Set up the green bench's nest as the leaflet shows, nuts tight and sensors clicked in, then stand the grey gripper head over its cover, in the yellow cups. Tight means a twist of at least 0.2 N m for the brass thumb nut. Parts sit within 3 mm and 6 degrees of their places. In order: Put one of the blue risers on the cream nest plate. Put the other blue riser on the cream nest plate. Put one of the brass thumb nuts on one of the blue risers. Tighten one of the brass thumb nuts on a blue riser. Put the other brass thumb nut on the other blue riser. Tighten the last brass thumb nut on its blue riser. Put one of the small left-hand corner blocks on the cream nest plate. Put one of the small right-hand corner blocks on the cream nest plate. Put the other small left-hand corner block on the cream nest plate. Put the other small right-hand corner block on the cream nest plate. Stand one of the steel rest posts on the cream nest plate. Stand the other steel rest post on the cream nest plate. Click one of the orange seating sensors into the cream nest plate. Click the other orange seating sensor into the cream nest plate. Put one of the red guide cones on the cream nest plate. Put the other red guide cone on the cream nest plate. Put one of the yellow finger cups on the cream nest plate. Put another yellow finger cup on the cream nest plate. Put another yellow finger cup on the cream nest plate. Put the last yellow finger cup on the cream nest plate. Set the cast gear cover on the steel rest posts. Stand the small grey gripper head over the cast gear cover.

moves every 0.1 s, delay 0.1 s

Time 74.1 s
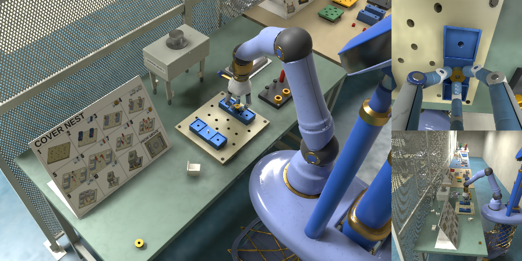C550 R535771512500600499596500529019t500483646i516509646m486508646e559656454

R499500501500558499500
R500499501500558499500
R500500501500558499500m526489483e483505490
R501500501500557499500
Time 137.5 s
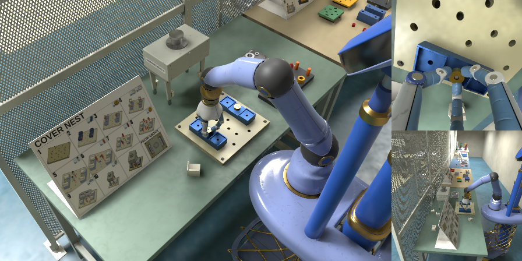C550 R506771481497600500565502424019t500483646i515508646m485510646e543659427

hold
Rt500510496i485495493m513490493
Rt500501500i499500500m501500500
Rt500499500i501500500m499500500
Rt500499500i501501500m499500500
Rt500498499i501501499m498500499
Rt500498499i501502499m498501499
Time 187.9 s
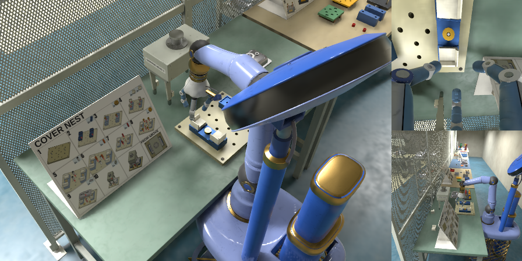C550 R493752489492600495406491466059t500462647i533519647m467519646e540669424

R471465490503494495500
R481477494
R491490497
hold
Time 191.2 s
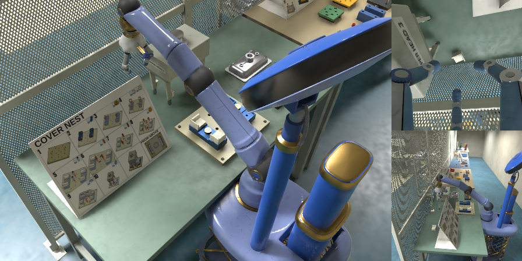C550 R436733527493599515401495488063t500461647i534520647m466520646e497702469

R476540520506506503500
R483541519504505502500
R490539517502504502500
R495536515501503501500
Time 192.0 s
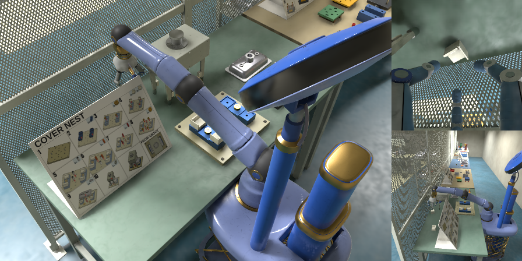C550 R425763540492597522400492497063t500461647i534520647m466520646e491714473

R501508503
hold
hold
hold
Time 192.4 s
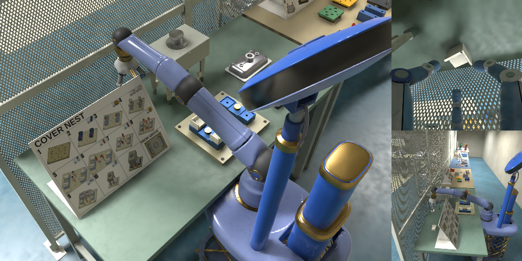C550 R426767542493598520400494495063t500461647i534520647m466520646e490717475

hold
R500512500497498499500
R500524500495496499500
R499529501494497500500
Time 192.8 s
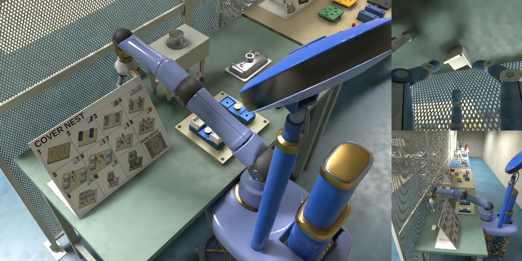C550 R426770541493598518400495493063t500461647i534520647m466520646e490719476

R500525500495499500500
R500520500497499500500
R500514500498500500500
R500507500499500501500
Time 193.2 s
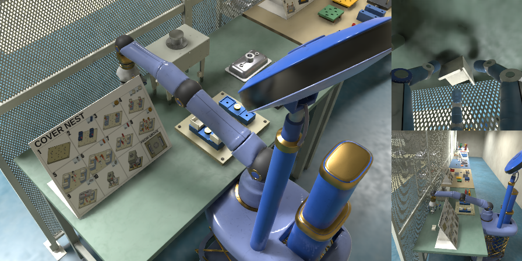C550 R426780541493599512401494491063t500461647i534520647m466520646e489724479

hold
hold
hold
Rt500503500i498498500m502499500
Rt500505500i496497500m504498500
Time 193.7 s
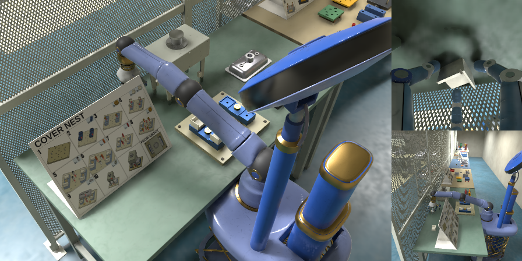C550 R426781542493599511401494491063t500461647i534520647m466520646e490724479

Rt500505500
Rt500505500i496498500m504498500
Rt500505500i496498500m504498500
Rt500505500i496498500m504498500
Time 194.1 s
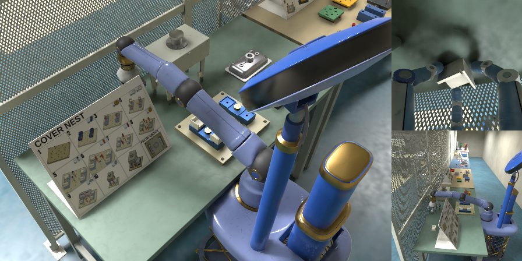C550 R426781542493599511401494491052t500467647i530517647m470517646e490724479

Rt500505500i496498500m504498500
Rt500501500i496498500m500499500
Rt500501500i499500500
Rt500507497i492496497m508495497
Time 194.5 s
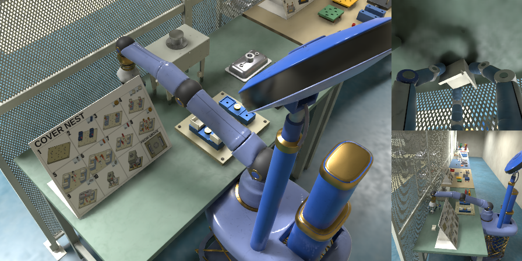C550 R426781542493599511401494491046t500470647i527516647m472517647e490724479

Rt500514495i485491494m517490494
Rt500518493i480488491m522488491
R500498500m520488491
R501492499502500500500
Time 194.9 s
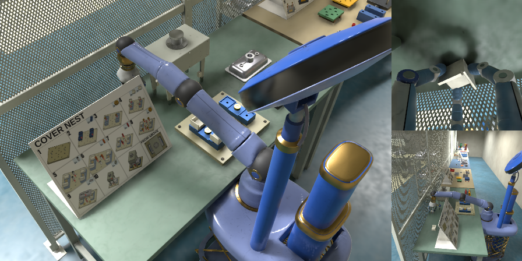C550 R426781542493599511401494491042t500472646i525514646m474516646e490724479

R501484499504500501500
R500475498506501501500
R500469497506502501500
R499464494506503501500
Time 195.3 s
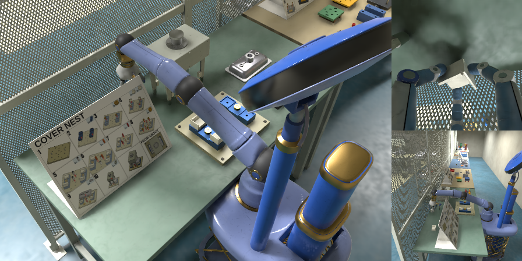C550 R426774541492598517401493492042t500472646i525514646m475516646e490718476

R499459491505505502500
R501454489502506502500
R504451488499506502500
R510449486497505502500
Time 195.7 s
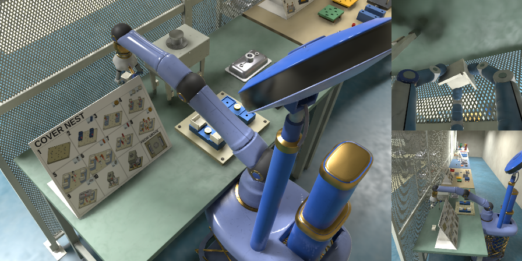C550 R425759538490597523400491497042t500472646i525514646m475516646e492710470

R516451483496503503500
R525452480496502502500m518487492
R531457478497502501500e523460476
R536461478498502501500e527459470
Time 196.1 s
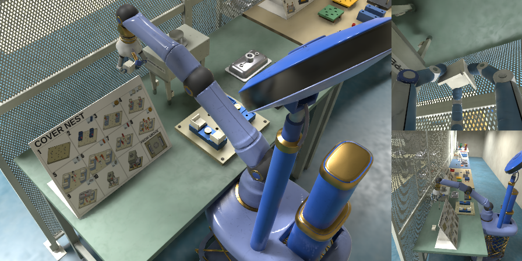C550 R432738531488597519401487503041t500472646i525514646m474516646e498700467

R540464477
R544468477499501500500
R546473478499502500500
R549481479499503500500
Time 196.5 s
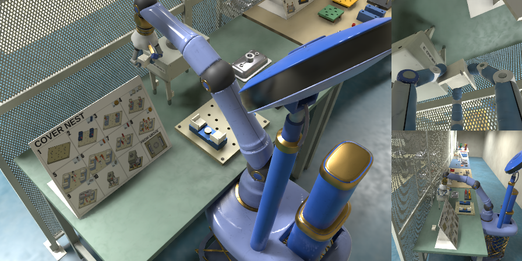C550 R450722521486597518401485506041t500472646i525514646m474515646e511683454

R551488481498506500500
R553498484495518500500
R553506490493531500500
R551511495492542499500
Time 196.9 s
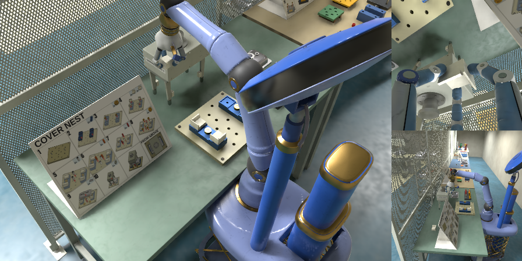C550 R471718514487598516404484524041t500472646i525514646m474515646e529673443

R548513498491548499500
R543514500492550498500
R541515502493551498500
R538517504494551498500
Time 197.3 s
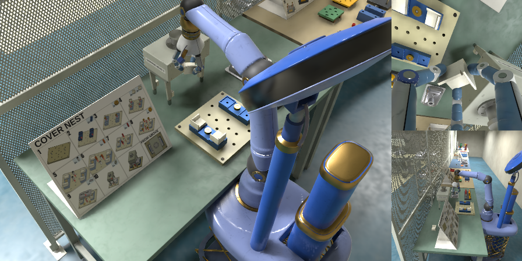C550 R491724513497599510442490581041t500472646i524514646m474515646e538670439

R537519506495551498500
R534521507496550498500
R532523507496550497500
R530525507497551497500
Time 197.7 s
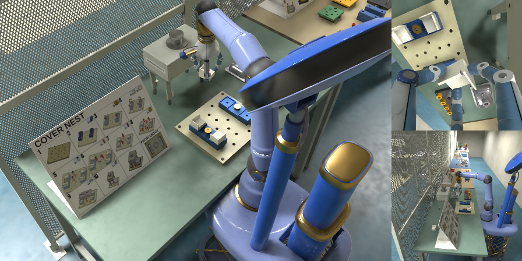C550 R506732515504600502512497599041t500472646i524514646m474515646e540670440

R528527508497550496500
R526528507498550496500
R524529507499551496500
R520530506500550496500e486505510
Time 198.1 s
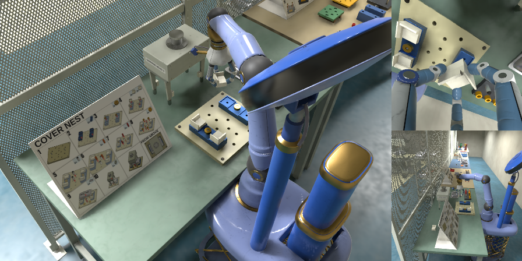C550 R518744518507600494575499566041t500472646i524514646m474515646e537671444

R517531505500548496500
R513532505500548497500i482489492m518486492
R511532504500546497500
R507530502500532498500
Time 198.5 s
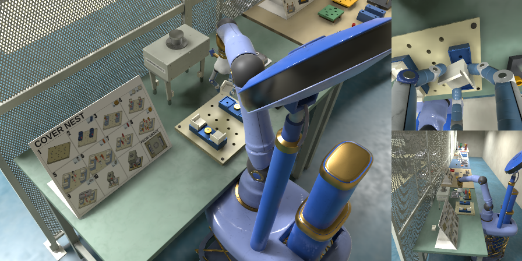C550 R525757521505599488600495501041t500472646i524514646m474515646e531674449

R503526500500517499500
R501515500500507500500
hold
R500500500
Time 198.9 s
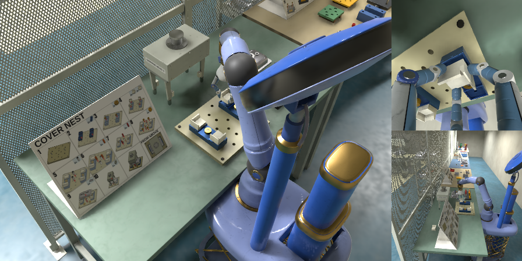C550 R526766521503599487597494477041t500472646i524514646m474515646e526676453

hold
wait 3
R500499501i483488492m519487491
hold
hold
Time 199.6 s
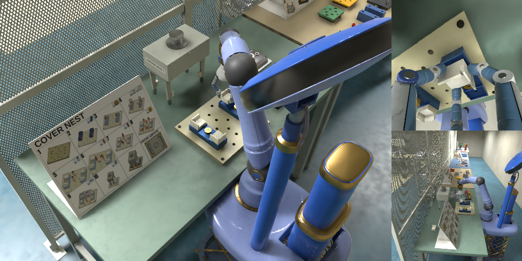C550 R526766521503599487597494477041t500472646i524514646m474515646e526676453

hold
R501504499502500501500
R501507499504500502500
R500507499
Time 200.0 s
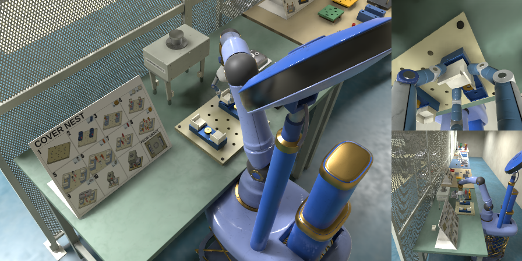C550 R526768521503599489597495477041t500472646i524514646m474515646e527676452

R500506500
R500506500
R500505500
R500504500
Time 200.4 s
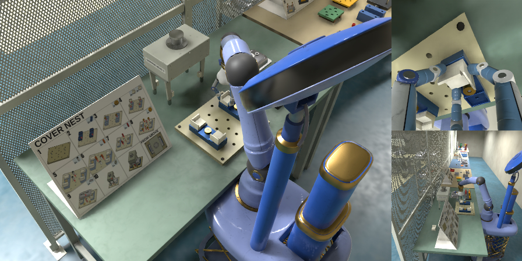C550 R526770521502600491597496477041t500472646i524514646m474515646e527676452

hold
hold
Rt499513496i488491495m515491494
Rt500504499i496497499m505497499
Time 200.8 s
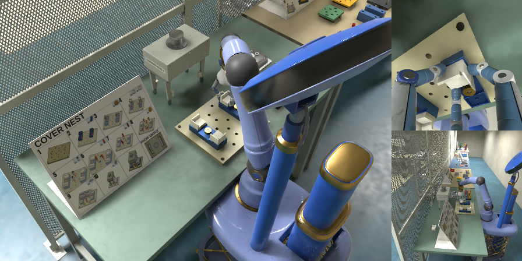C550 R526770521502600491597496477041t500472646i524514645m473514646e527676452

Rt500499500i501500500m499500500
Ri501501500m499501500
Rt500499500i502501501m499501500
Rt500498499i503502501m499501499
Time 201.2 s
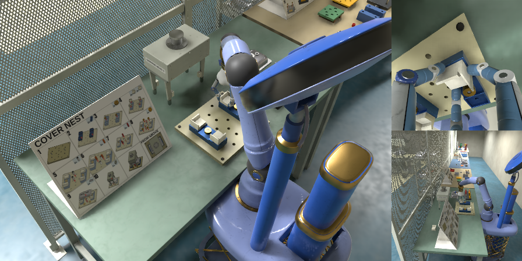C550 R526770521502600491597496477044t500469647i523514644m471516646e527676452

Rt500494500i508504502m496503500
Rt500494500i510505502m496503500
Ri512506502
Ri507504501m499501500
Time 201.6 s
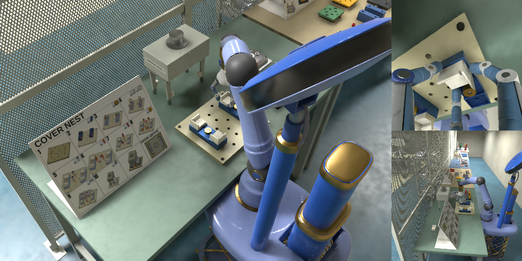C550 R526771521502600491597496477056t500464647i530517646m468518646e527676452

R500498500i501501500
R500493500
R500487500
R500481500
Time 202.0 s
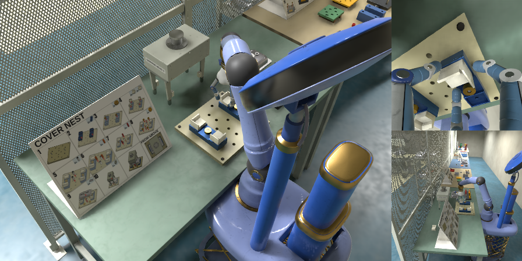C550 R526769521502600491597496477059t500463647i533519646m467519646e527676452

R499475499500499500500
R494467491500491501500
R489462481500482502500
R482464470501471503500
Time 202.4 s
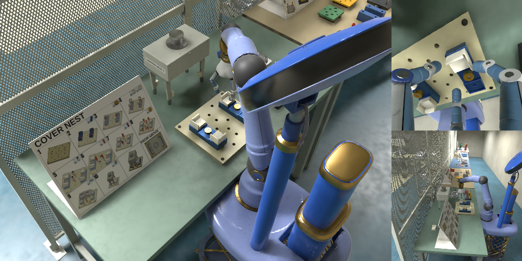C550 R525757519501600491599497485059t500463647i533519646m467519646e532673448

R476469461501462503500
R474474458501457503500
R474477459501455503500
R476479461500455503500
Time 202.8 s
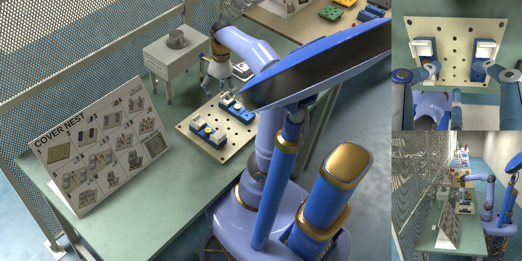C550 R516746505501600494595501531059t500463647i533519646m467519646e549669436

R477480462500455503500
R476480462500454503500
R476479461501454502500e522503499
R474479459501456501500e518503503
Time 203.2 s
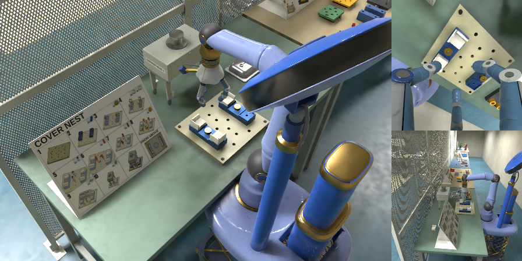C550 R505736487500600497550502587059t500463647i533519646m467519646e561669431

R474478458501458501500
R476480462500466501500
R479482467500474501500
R483486473500483500500
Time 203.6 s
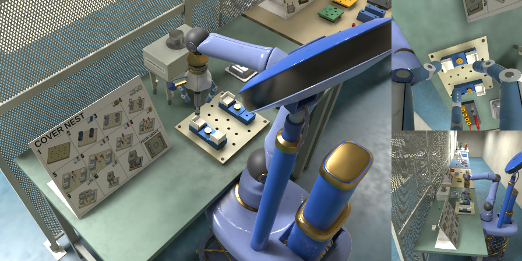C550 R496728473500600500502500600059t500463647i533519646m467519646e567670432

R488490480499490500500
R493494489499495500500
hold
R499500499
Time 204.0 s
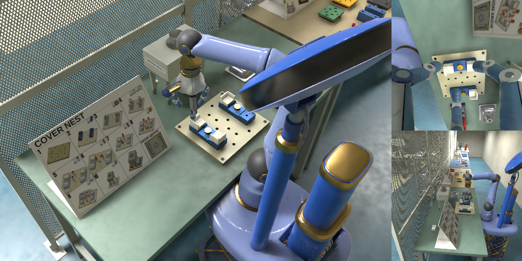C550 R491723464500600500484500599059t500463647i533519646m467519646e566670432

hold
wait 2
B496500500
B485500500
B470500500
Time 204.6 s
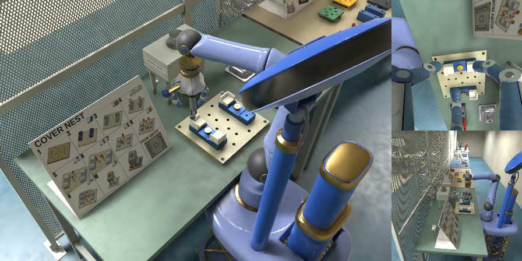C550 R491724463500600500484500599059t500463647i533519646m467519646e566670432

B456500500
B447500500
B443500500
B445500500
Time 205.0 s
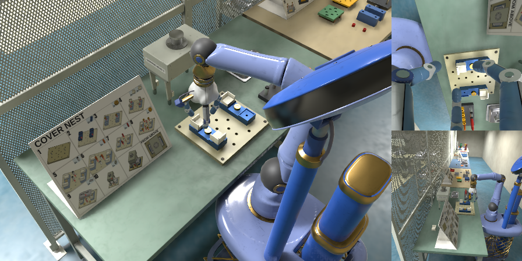C550 R503724452500600500484500599059t500463647i533519646m467519646e577670420

B452500500
B464500500
B480500500
hold
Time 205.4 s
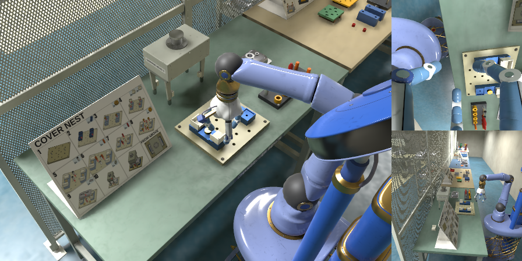C550 R517723438500600500484500599059t500463647i533519646m467519646e592670407

B498503498
B498506497
B498509495
B498511493
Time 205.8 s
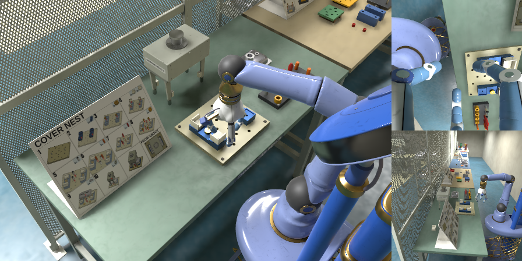C550 R518724437500600500484500599059t500463647i533519646m467519646e593670404

R500500501 B497514491
B496517489
B495520488
B494523486
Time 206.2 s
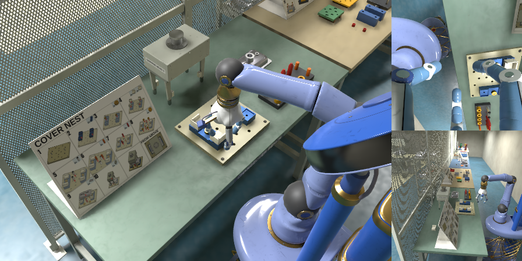C550 R516723433500600500486500599059t500463647i533519646m467519646e590670399

B494526485
B493529483
B492530481
B492533480
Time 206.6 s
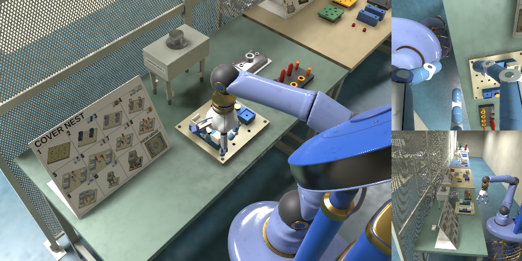C550 R512723427500600500491500600059t500463647i533519646m467519646e585670390

B492535479
B491538477
B490539476
B489541475
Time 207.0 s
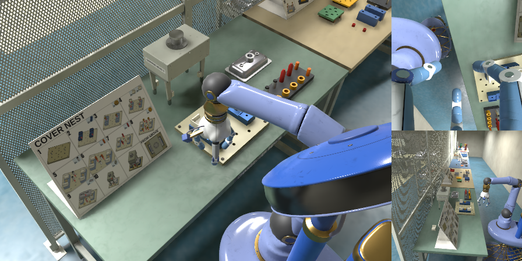C550 R507724419500600500497500600059t500463647i533519646m467519646e577670377

B489543474
B489545473
B489545473
B489548471
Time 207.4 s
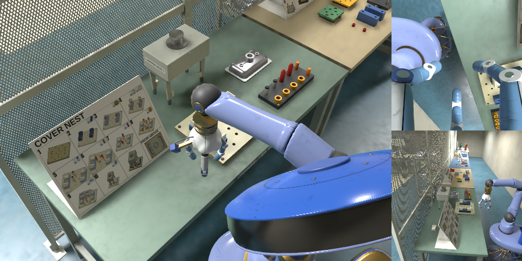C550 R500723409500600500505500600059t500463647i533519646m467519646e567670362

B489548471
B488550470
B488550470
B488550469
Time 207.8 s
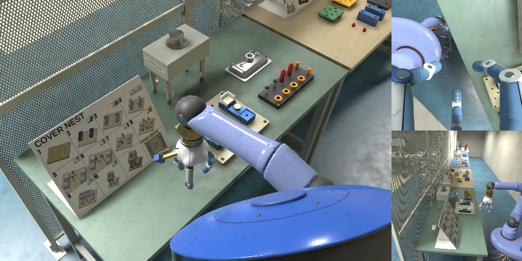C550 R491723399500600500513500599059t500463647i533519646m467519646e554670347

B488551469
B488552469
B488552469
B487551469
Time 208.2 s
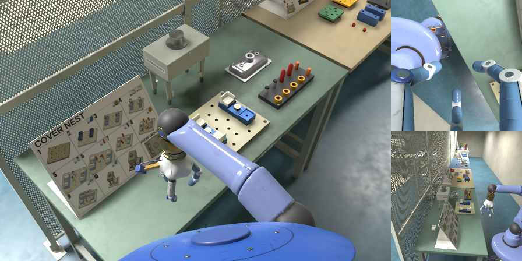C550 R482723390500600500521500598059t500463647i533519646m467519646e538670331

B487551469
B488551469
B488551469
B488550470
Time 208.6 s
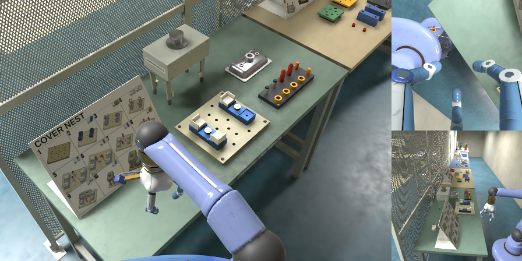C550 R471723381500600500530500595059t500463647i533519646m467519646e522670317

B488548471
B489547472
B489546472
B489546472
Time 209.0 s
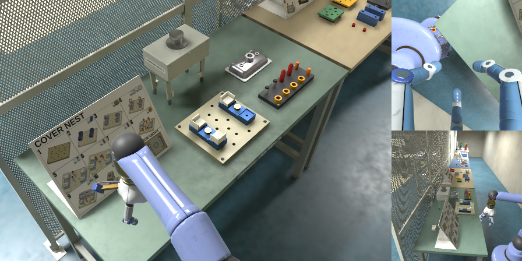C550 R458723372500600500539500592059t500463647i533519646m467519646e505670306

B489544474
B490541475
B490540476
B491538477
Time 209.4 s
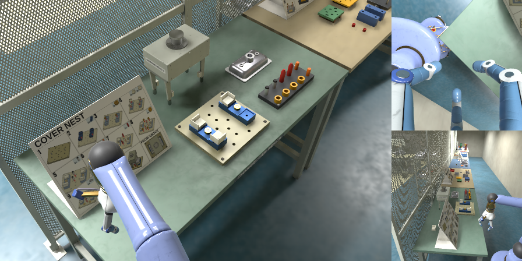C550 R447723366500600500546500589059t500463647i533519646m467519646e489670296

B491536478
B492533479
B492530482
B493529483
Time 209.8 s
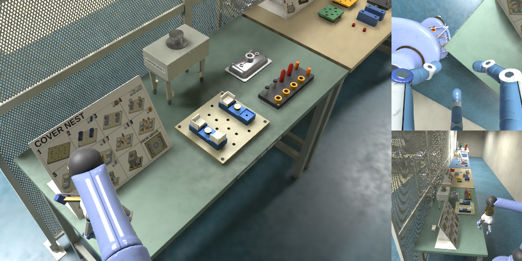C550 R438723362500600500551500586059t500463647i533519646m467519646e475670289

B494526484
B494524485
B494521487
B495518490
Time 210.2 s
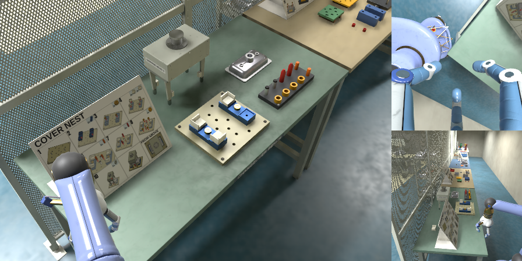C550 R432723360500600500555500583059t500463647i533519646m467519646e464670285

B496515491
B497512493
B498509494
B499506496
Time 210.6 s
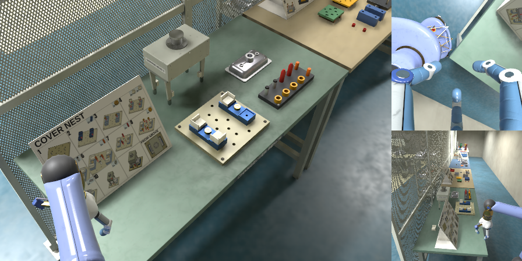C550 R427723358500600500558500582059t500463647i533519646m467519646e458670282

B499503498
hold
hold
hold
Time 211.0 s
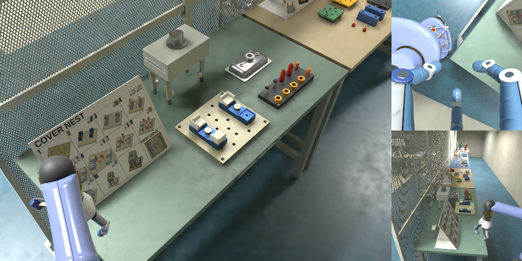C550 R426723357500600500558500581059t500463647i533519646m467519646e456670282

hold
B501504496
B503510490
B505518483
